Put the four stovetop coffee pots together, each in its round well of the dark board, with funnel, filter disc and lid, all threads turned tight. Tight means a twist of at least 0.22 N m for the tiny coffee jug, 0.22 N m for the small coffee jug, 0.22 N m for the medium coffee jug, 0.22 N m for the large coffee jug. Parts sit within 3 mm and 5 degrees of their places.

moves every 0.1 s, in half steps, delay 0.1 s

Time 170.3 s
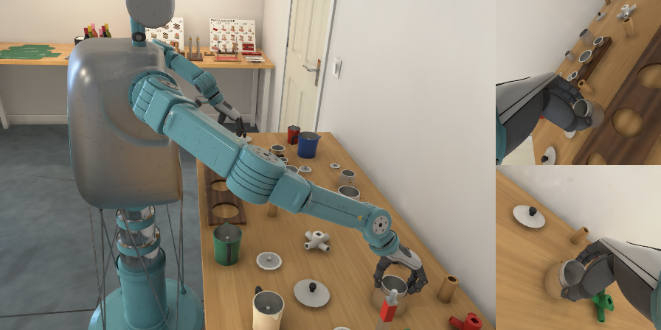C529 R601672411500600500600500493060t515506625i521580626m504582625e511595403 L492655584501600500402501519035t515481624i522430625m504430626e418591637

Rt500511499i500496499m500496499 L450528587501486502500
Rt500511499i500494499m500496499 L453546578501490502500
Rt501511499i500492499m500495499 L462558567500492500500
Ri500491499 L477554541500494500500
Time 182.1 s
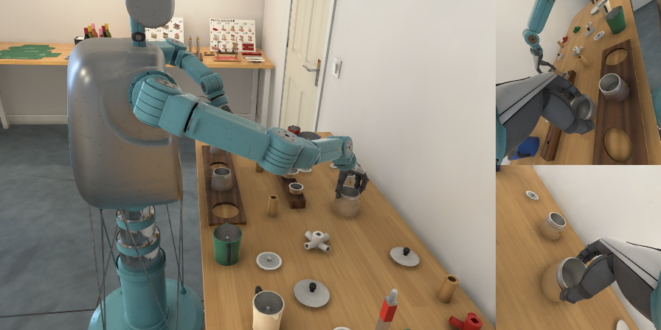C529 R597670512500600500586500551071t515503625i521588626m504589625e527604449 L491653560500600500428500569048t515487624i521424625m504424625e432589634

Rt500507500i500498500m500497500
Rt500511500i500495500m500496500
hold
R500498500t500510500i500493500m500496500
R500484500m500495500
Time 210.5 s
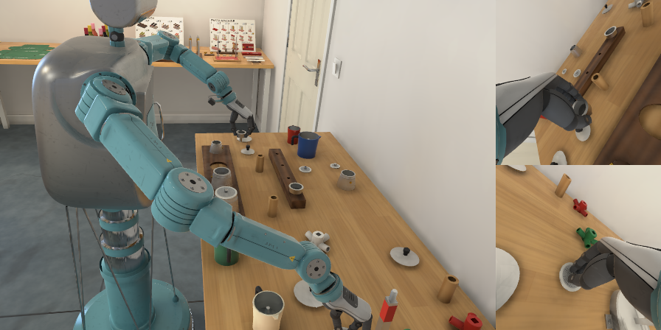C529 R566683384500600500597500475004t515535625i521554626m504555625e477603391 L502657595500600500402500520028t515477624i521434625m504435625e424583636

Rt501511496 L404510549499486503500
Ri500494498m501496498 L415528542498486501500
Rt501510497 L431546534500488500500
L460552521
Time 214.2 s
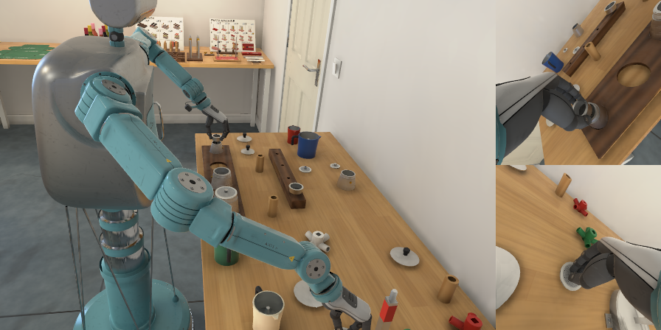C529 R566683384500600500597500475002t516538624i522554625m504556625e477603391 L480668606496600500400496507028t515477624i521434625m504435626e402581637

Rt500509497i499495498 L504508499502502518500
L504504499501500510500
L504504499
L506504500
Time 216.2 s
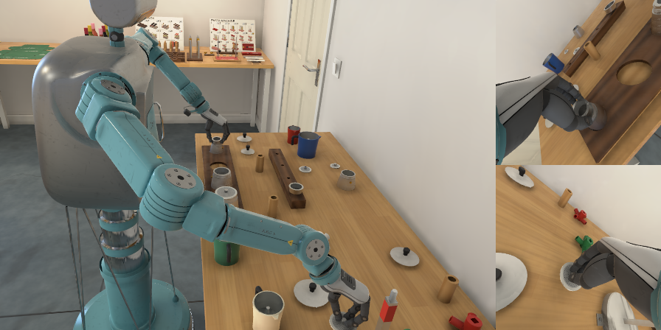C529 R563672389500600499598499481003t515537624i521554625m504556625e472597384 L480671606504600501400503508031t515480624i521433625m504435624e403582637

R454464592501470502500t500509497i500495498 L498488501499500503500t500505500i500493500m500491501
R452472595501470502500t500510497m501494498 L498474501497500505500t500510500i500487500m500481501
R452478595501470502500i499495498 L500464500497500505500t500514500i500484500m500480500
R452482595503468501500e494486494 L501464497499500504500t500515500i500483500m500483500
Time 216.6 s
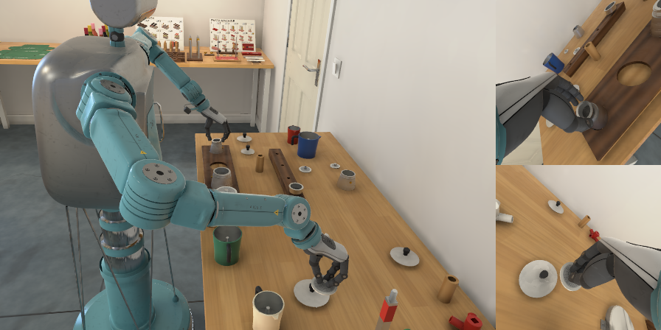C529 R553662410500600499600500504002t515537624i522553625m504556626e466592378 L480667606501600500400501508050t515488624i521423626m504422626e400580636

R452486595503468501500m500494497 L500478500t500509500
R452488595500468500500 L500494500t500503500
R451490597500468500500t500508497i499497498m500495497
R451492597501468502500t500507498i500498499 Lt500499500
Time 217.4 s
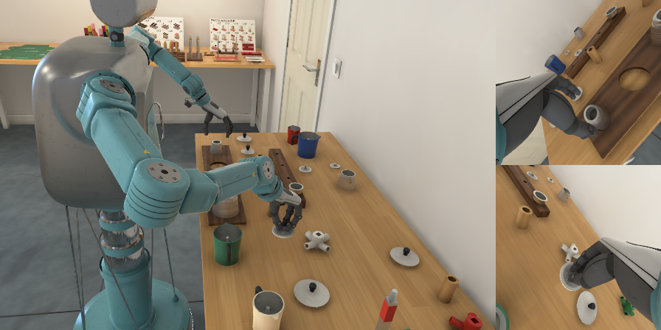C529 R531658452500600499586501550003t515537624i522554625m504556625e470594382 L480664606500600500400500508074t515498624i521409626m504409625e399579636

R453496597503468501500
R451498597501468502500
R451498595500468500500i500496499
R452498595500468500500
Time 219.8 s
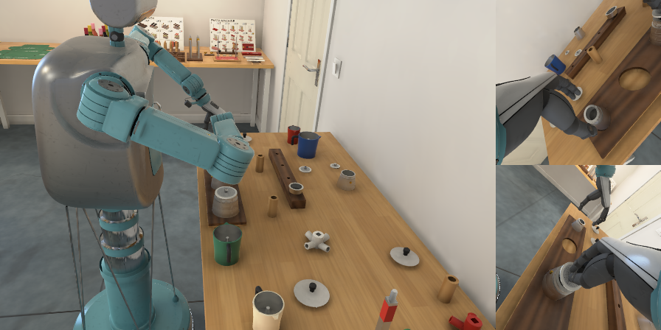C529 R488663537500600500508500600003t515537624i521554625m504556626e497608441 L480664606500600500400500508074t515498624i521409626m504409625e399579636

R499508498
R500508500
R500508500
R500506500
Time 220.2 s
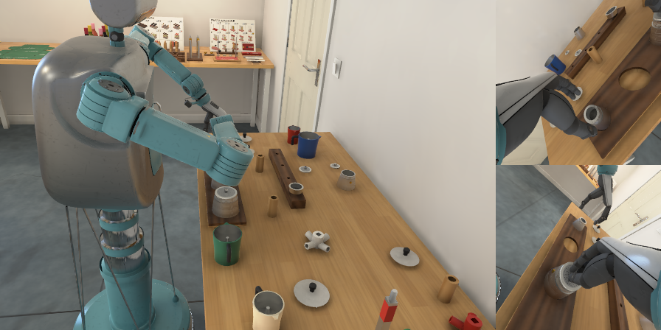C529 R488665537500600500508500600003t515537624i521554625m504556626e497609441 L480664606500600500400500508074t515498624i521409626m504409625e399579636

hold
Rt500509497
Ri499496498m500494497
Rt500508498i499497499m500495498
R500502500t500502499i500499499m500498499
R500500500t500499500i501500500m500501500
R500498500t500498500i500501500m500502500
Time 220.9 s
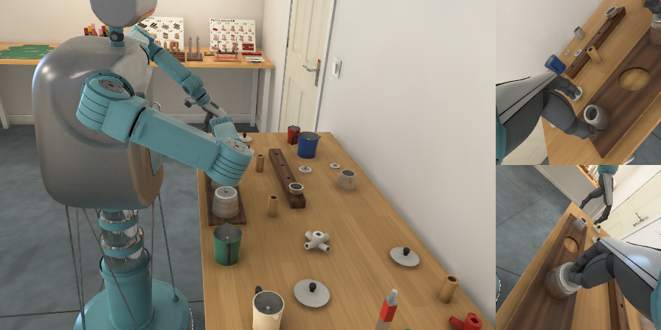C529 R488665537500600500508500600004t515537624i522554625m504556626e497609441 L480664606500600500400500508074t515498624i521409626m504409625e399579636

Rt500498500i500502500m501502500
R500496500t500497500i500503500m501503500
R500494500t500494500i500508500m500506500
R500484500t500490500i500512500m500510500
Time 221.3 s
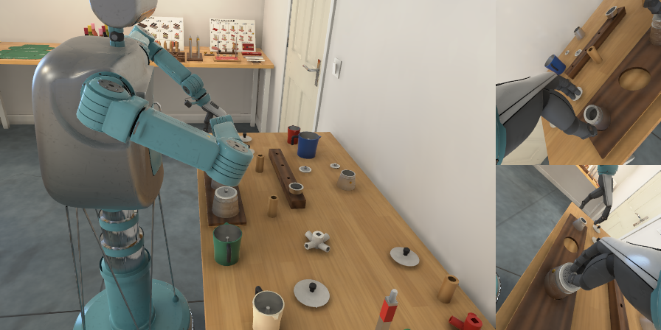C529 R488664537500600500508500600012t515533624i522558625m505560626e497609441 L480664606500600500400500508074t515498624i521409626m504409625e399579636

R500474500t500489500i500513500m500511500
R500468500
R500470500
R500482500
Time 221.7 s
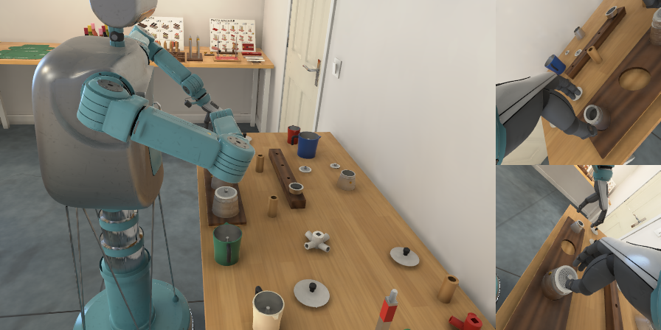C529 R488658537500600500508500600033t515523624i522571625m504571626e498606441 L480664606500600500400500508074t515498624i521409626m504409625e399579636

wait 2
R500500500
B500500501
B502502506
B504504516
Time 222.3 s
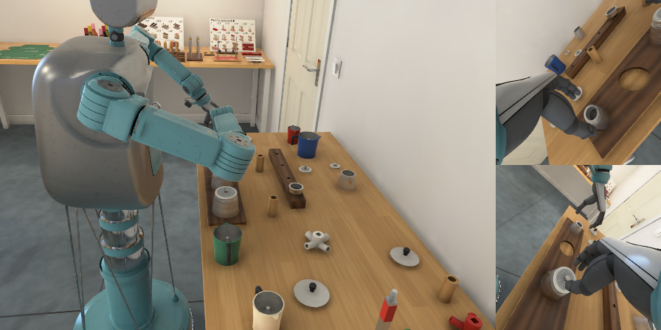C529 R488658537500600500508500600034t515522624i522571625m504571626e498605441 L480664606500600500400500508074t515498624i521409626m504409625e399579636

B506507527
B509510538
B512513547
B513516556
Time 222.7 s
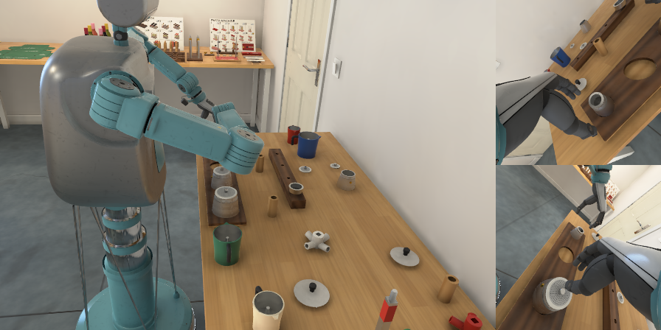C529 R487658546500600500500500600034t515522624i522571625m504571626e505605452 L473663615500600500400500500074t515498624i521409626m504409625e390579639

B514518563
B516519569
B517520573
B517521575
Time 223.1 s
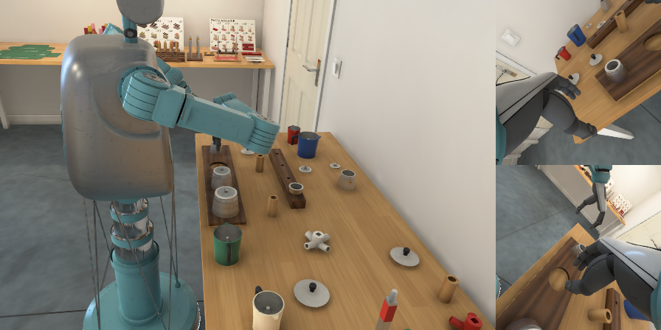C529 R480658573500600500478500597034t515522624i522571625m504571626e520605490 L452664637500600500403500478074t515498624i521409626m504409625e362579642

B517521576
B517520575
B516520572
B515519568
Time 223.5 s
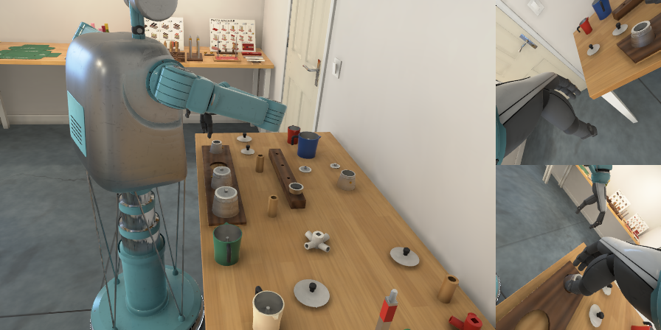C529 R469658597500600500458500591034t515522624i522571625m504571626e525605518 L428664653500600500409500458074t515498624i521409626m504409625e342579640

B514517562
B513515555
B511513546
B509510537
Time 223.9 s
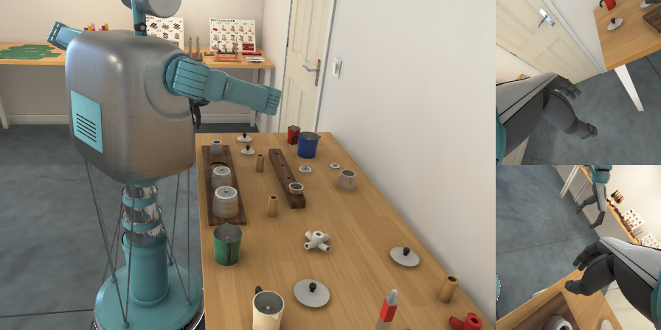C529 R452658618500600500439500580034t515522624i522571625m504571626e523605556 L400664664500600500420500440074t515498624i521409626m504409625e318579632

B506507526
B503504515
hold
hold
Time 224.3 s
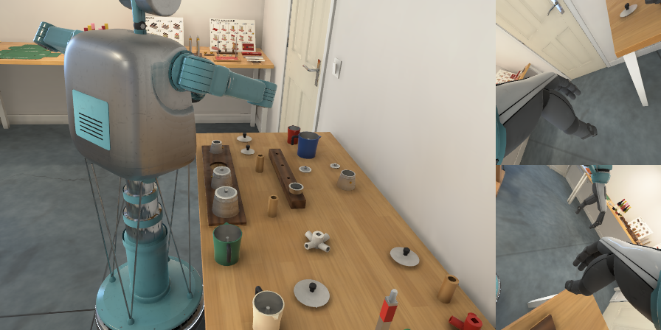C529 R445658623500600500434500575034t515522624i522571625m504571626e521605564 L390664666500600500425500434074t515498624i521409626m504409625e312579630

hold
hold
hold
R516500497500506500500
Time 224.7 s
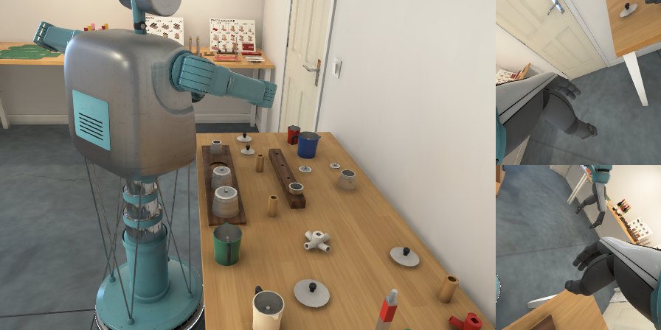C529 R445658623500600500434500575034t515522624i522571625m504571626e521605564 L390664666500600500425500434074t515498624i521409626m504409625e312579629

R537500492500512500500
R566500483500518500500
R589500478500526500500
R602500476500530500500
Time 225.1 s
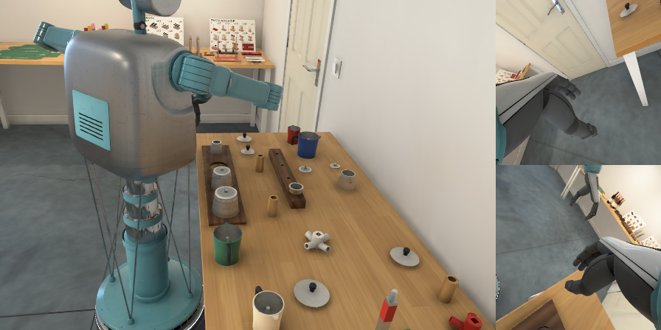C529 R459658620500600500445500584034t515522624i522571625m504571626e529605554 L390664666500600500425500434074t515498624i521409626m504409625e312579630

R604500477500532500500
R604500477500532500500
R604500477500532500500e536482428
R603500476499532498500
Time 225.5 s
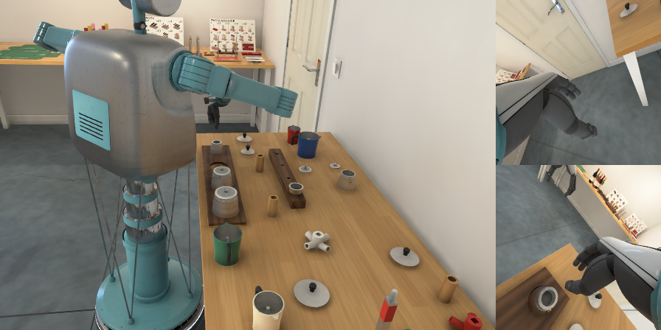C529 R481657615500600500467499594034t515522624i522571625m504571626e538603538 L390664666500600500425500434074t515498624i521409626m504409625e312579629

R603500476497532499500
R603502476498530501500
R604500477500532500500
R604500477500532500500
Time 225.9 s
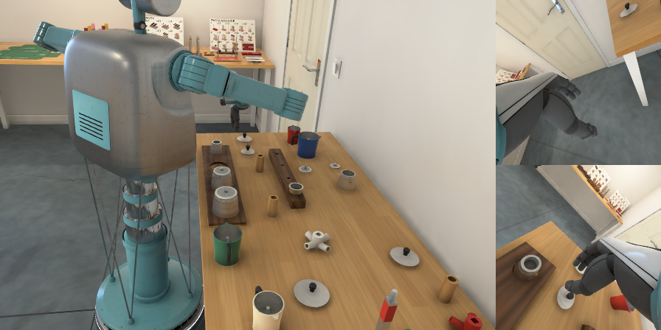C529 R501658611500600500487500599034t515522624i522571625m504571626e542601527 L390664666500600500425500434074t515498624i521409626m504409625e312579630

R604500477499532498500
R604500477499532498500
R604500477500532500500e506480458
R603500476500530500500e504480461
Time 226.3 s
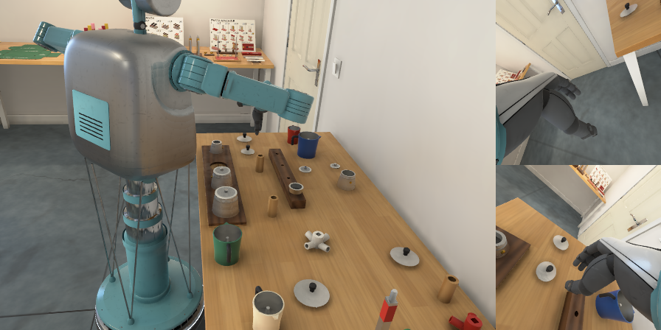C529 R524657606500600500511500599034t515522624i522571625m504571626e544598515 L390664666500600500425500434074t515498624i521409626m504409625e312579630

R603500476500530500500e502484468
R604500477499532498500
R604500477499532498500
R604500477500532500500
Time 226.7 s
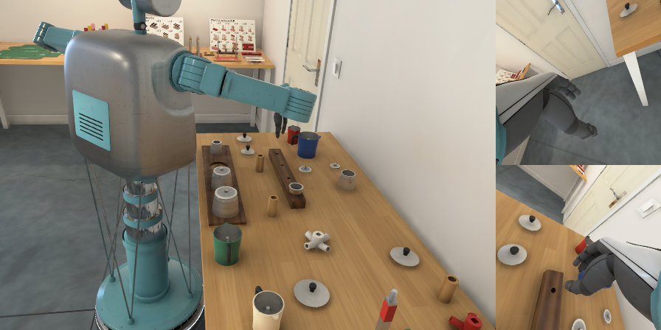C529 R550657600500600500537501593034t515522624i522571625m504571626e544594506 L390664666500600500425500434074t515498624i521409626m504409625e312580629

R603500476500532500500
R603504476499532498500
R603508476499532498500
R602512478502532499500
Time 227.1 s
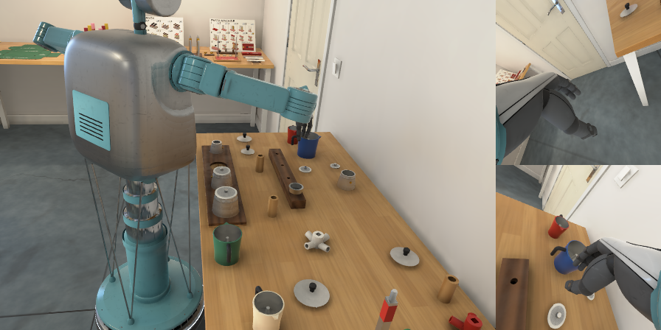C529 R570658596500600499556501583034t515522624i522571625m504571626e544594505 L390664666500600500425500434074t515498624i521409626m504409625e312580629

R602516478502530499500e502502520
R600528479499530498500e501506531
R596536480499528498500
R580556481499524498500
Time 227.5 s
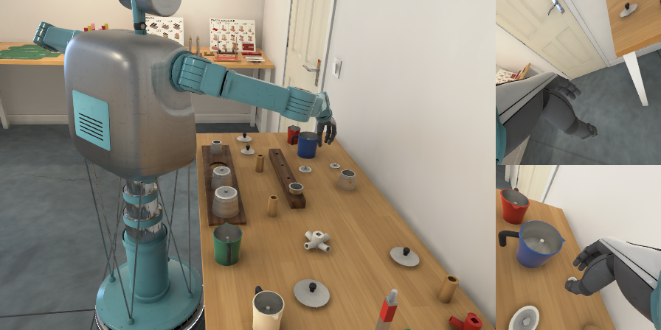C529 R594664591499600500575501566034t515522624i522571625m504571626e544596512 L390664666500600500425500434074t515498624i521409626m504409625e312580629

R565568486499520498500
R537562492499512498500
R516546497499506498500
R504524499
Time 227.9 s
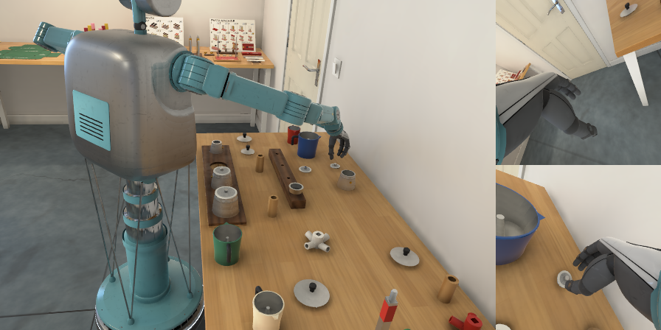C529 R604675588499600500581501558034t515522624i522571625m504571626e543601519 L391664666500600500425500434074t515498624i521409626m504409625e312580629

R500508500
hold
hold
R498514501t500506500i499496501m500494500
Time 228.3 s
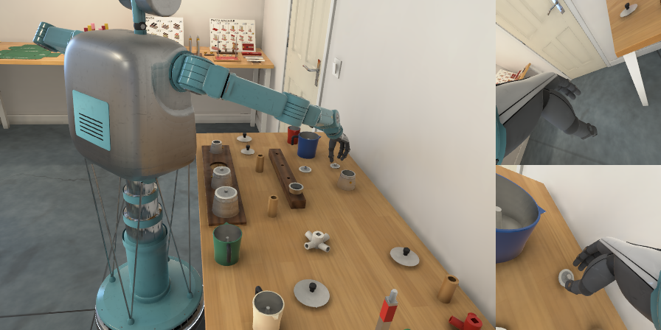C529 R604677588500600500582500558034t515522624i522571625m504571626e542603521 L390664666500600500425500434074t515498624i521409626m504409625e312580629

R498528501
R500530500i500495500m500494500
R500522500t500505500i500493500m500494500
Rt500504500i500493500m500494500
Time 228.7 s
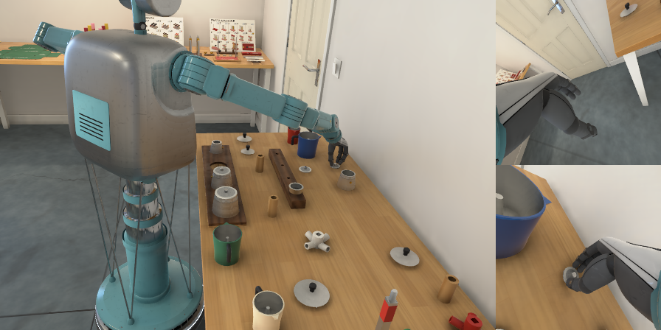C529 R604682588500600500581500558023t515528624i521566626m505565626e541605523 L390664666500600500425500434074t515498624i521409626m504409625e312580629

R500504500t500504500i500494500m500494500
Rt500499500i500493500m500494500
Ri500493500m500494500
Ri500493500m500494500
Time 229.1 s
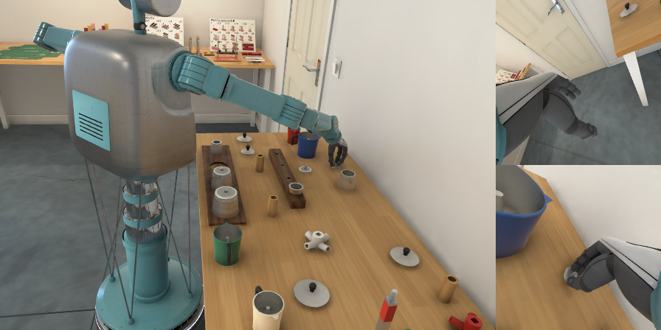C529 R604683589500600500582500558014t515529625i521558626m505557626e541606524 L390664666500600500425500434074t515498624i521409626m504409625e312580629

Ri500494500m500494500
Rt500505499i500497499m500500499
Rt501509498i500496497m500500498
Rt501512497i499495497m500500498
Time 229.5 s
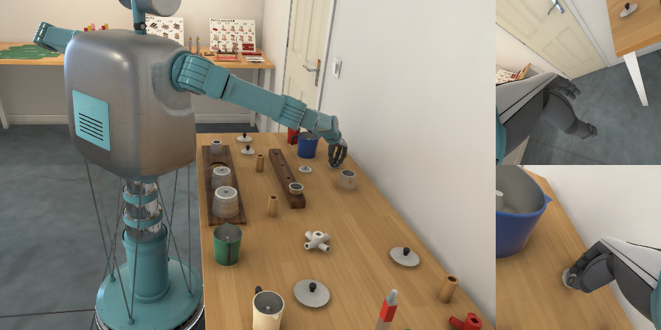C529 R604683588500600500582500558006t515531624i521551625m505553625e541606524 L390664666500600500425500434074t515498624i521409626m504409625e312580629

Rt501510497
Rt501508498i499494498m500497499
hold
R500498500
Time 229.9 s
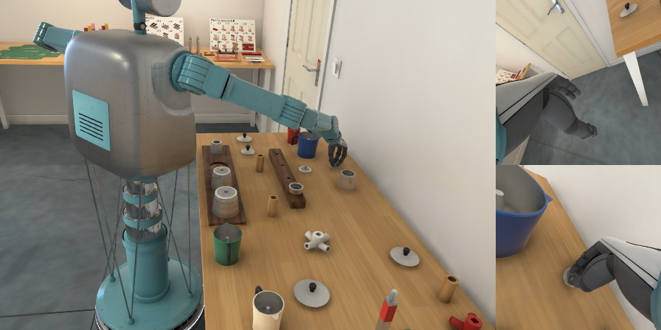C529 R604683588500600500582500558004t515533624i521551625m504553624e541606524 L390664666500600500425500434074t515498624i521409626m504409625e312580629

R500484500
R496464501502498499500t501506498i500496498
R476440503502492499500t500505499i500497499m500498500
R452424507500486500500
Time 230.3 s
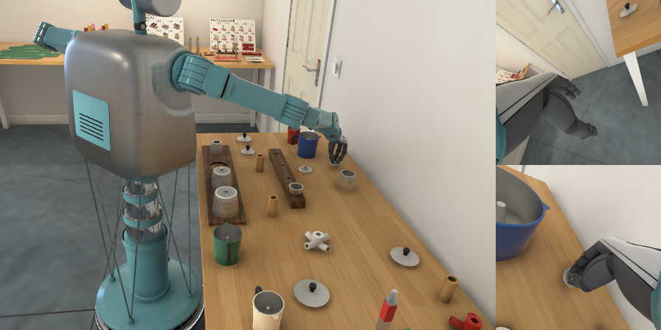C529 R603678589500600500581500559004t515533624i521551625m504553624e542604521 L391664666500600500425500434074t515498624i521409626m504409625e312580629

R428432510500478500500m500498499e511460442
R410450514500472500500t500507498i499496498e507464449
R400466515499470503500t501508498i499495498m500497498
R394476515499468503500
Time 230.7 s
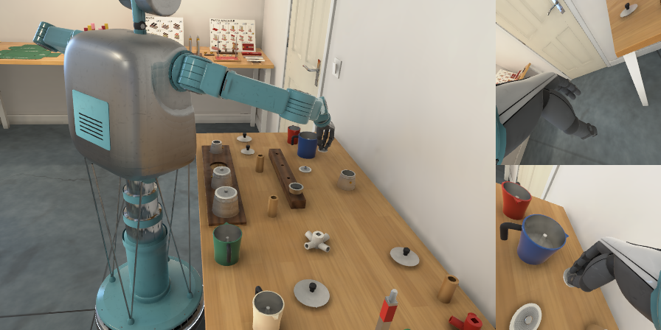C529 R586665591501600500569499572004t515533624i521551625m504553625e544596509 L390664666500600500425500434074t515498624i521409626m504409625e312579629

R392482516501468502500i500495498
R392488516501468502500t500508498
R392492517499466503500
R392496517498466501500
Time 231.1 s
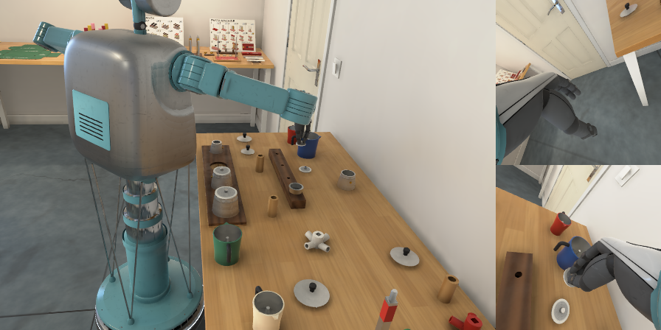C529 R563661594501600500550499586003t515533624i521551625m504553624e544594503 L390664666500600500425500434074t515498624i521409626m504409625e312580629

R392498517500468500500
R392500516501468502500t500504499i500498499m500498499
R392500516501466502500e502504518
R392502517501466502500
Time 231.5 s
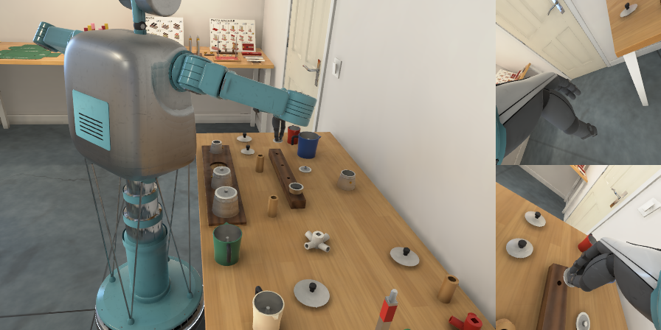C529 R536661598500600500524500597004t515533624i521551625m504553624e544596504 L390664666500600500425500434074t515498624i521409626m504409625e312580629

R394502517500468500500
R392504516498468501500
R392504516499468503500
R392504517501468502500
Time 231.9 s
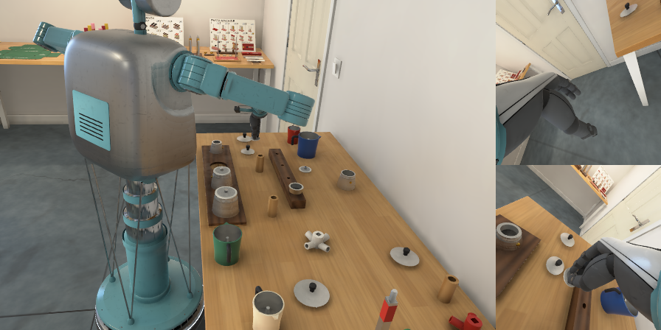C529 R516661601500600500503500600004t515533624i521551625m504553624e544598510 L390664666500600500425500434074t515498624i521409626m504409625e312580629

R394506517500466500500e492518555
R394508517500466500500e490518562
R396510516500468500500
R402516514500472500500
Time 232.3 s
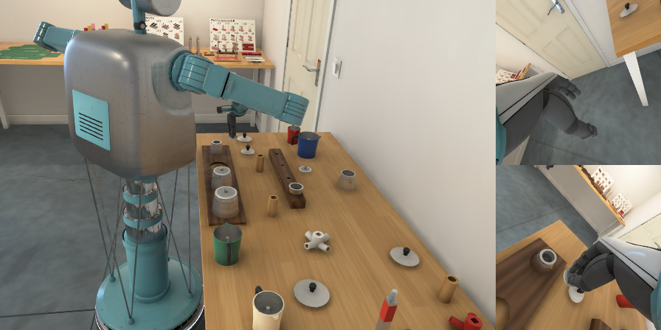C529 R490663605500600500475500597004t515533624i521551625m504553624e541605525 L390664666500600500425500434074t515498624i521409626m504409625e312580630

R428518510501478502500
R458520505501486502500
R482514502
hold
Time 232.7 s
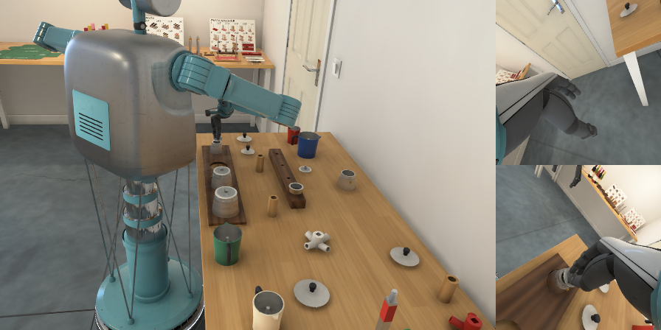C529 R479667606500600500464500593004t515533624i521551625m504553624e538609532 L390664666500600500425500434074t515498624i521409626m504409625e312580629

hold
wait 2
Rm501497498
R500504500
R498508501
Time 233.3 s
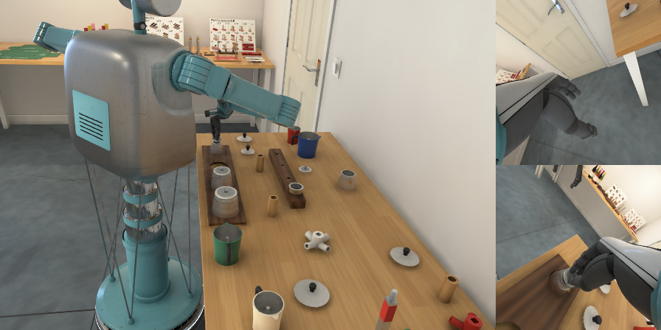C529 R479667606500600500465499594004t515533624i521551625m504553624e538609531 L390664666500600500425500434074t515498624i521409626m504409625e312580629

R498510501
R500510500
R500510500t500506498
R500510500
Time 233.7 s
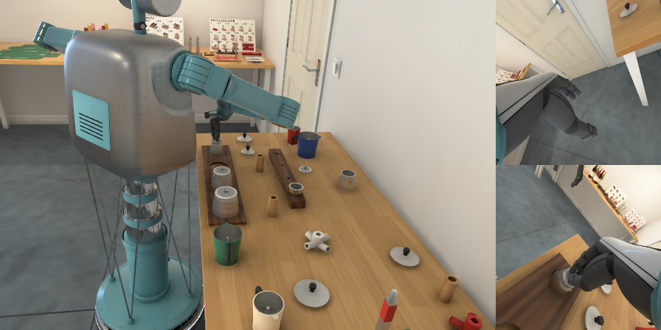C529 R478669606500600500465499594004t515533624i521551625m504553624e537610531 L390664666500600500425500434074t515498624i521409626m504409625e312580629

hold
hold
Rt500505499m500497499
R500500500t500502500i500499500m500499500
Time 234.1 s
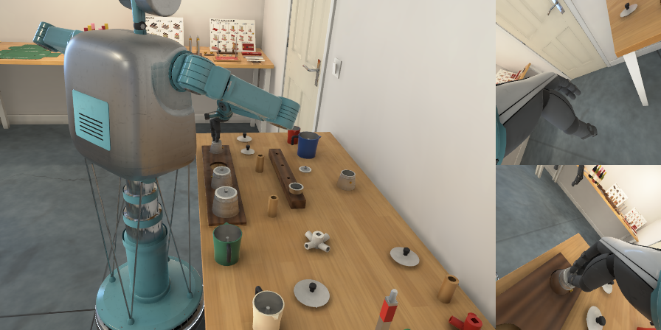C529 R478669607500600500465499594004t515533624i521551625m504553624e537610531 L390664666500600500425500434074t515498624i521409626m504409625e312580629

Rt500499500i500501500m500501500
R500498500t500498500i500501500m500501500
R500496500t500498500i500502500m500502500
R502492499t500497500i500503500m500503500
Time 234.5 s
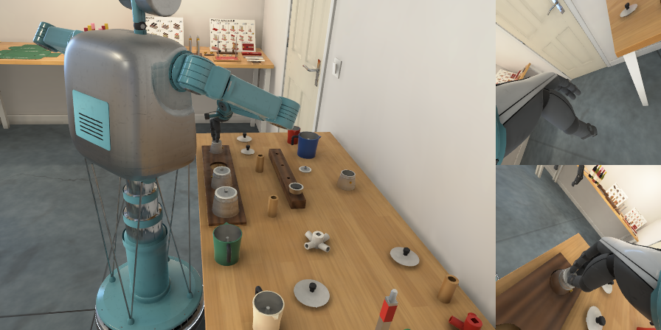C529 R478669606500600500465500594007t515532624i521552625m504555625e537610531 L390664666500600500425500434074t515498624i521409626m504409625e312580629

R504480499t500495500i500508500m500508500
R511466494500502500500t500489500i500516500m500514500
R542464480500510500500t500485500i500520500m500516500
R579470464498520501500t500482501i500521501m500517501e527458433
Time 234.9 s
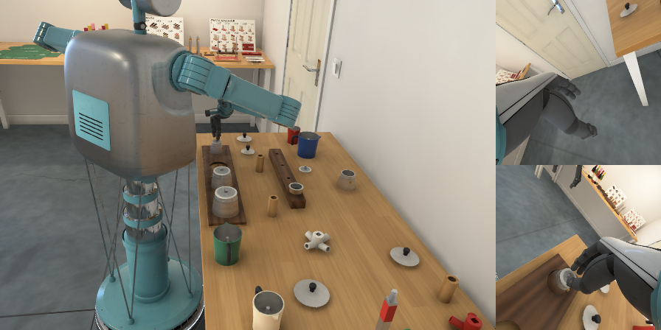C529 R480664606500600501466499594026t515524624i522564625m504566625e540607528 L390664666500600500425500434074t515498624i521409626m504409625e312580629

R597480456498524501500t500482500i500519500m500519500
R601490455500524500500t500484500i500517500m500518500
R603496455499524498500t500491500m500512500
R603498453500524500500t500497500
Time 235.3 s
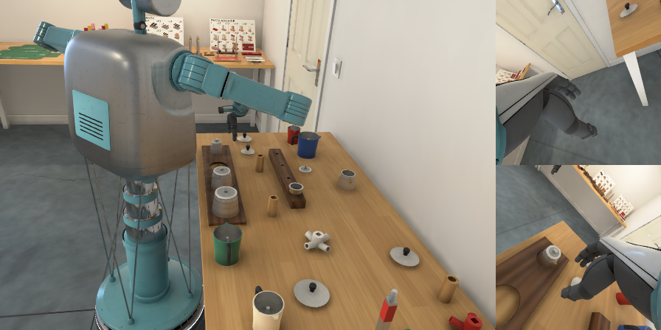C529 R499660598500600500481500598066t515505625i522586625m504586625e543600514 L390664666500600500425500434074t515498624i521409626m504409625e312579630

R603500455500524500500
R605504454500524500500
R603504455499524498500
R603504455497524499500
